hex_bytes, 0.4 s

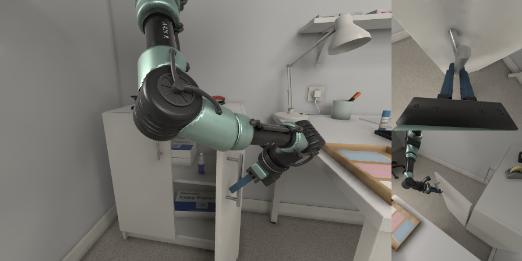R 114 311 476, -46 77 45, 70 0 71, 12. Camera 956, 0 27 96, 100 1 0

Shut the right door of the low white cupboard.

97D74194F77780289BFFF
